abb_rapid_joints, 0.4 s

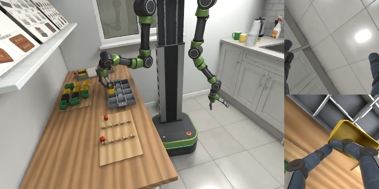R joints 54 1 115 -40 -99 -122, 251 -581 1002, -4 -1 -100, 57 82 -4, 11, tips 0 -7 145, 12 6 144, -12 37 147. L joints 54 -14 56 0 -52 1, 196 382 596, 29 41 -87, -50 -71 -50, 126, tips 0 75 145, 12 -74 147, -12 -74 147. Torso joints 736. Base. Camera 1309 -353 1539, -85 3 -53, 10 99 -10
T_ROB_R: MoveAbsJ [53.6,1.4,115.3,-40.3,-98.9,-122.3], vmax, fine, tool0;
T_ROB_R: g_MoveTo 11.3;
T_ROB_R: Set_thumb [0.0,-7.0,145.0];
T_ROB_R: Set_index [11.5,5.6,143.6];
T_ROB_R: Set_middle [-11.5,37.0,146.9];
T_ROB_L: MoveAbsJ [54.3,-13.8,55.7,0.0,-51.9,0.7], vmax, fine, tool0;
T_ROB_L: g_MoveTo 126.1;
T_ROB_L: Set_thumb [0.0,75.2,145.4];
T_ROB_L: Set_index [11.5,-74.1,146.5];
T_ROB_L: Set_middle [-11.5,-74.1,146.5];
Set_torso [735.5];
Set_base [0.0,0.0,0.0];

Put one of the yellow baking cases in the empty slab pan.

T_ROB_R: MoveAbsJ [36.6,-8.6,123.9,-45.6,-109.4,-110.4], vmax, fine, tool0;
T_ROB_R: g_MoveTo 0.0;
T_ROB_R: Set_thumb [0.0,-5.1,144.1];
T_ROB_R: Set_index [11.5,2.1,141.9];
T_ROB_R: Set_middle [-11.5,36.7,146.9];
T_ROB_L: MoveAbsJ [54.3,-13.8,55.8,0.1,-51.9,0.6], vmax, fine, tool0;
Set_base [-0.2,0.0,0.0];
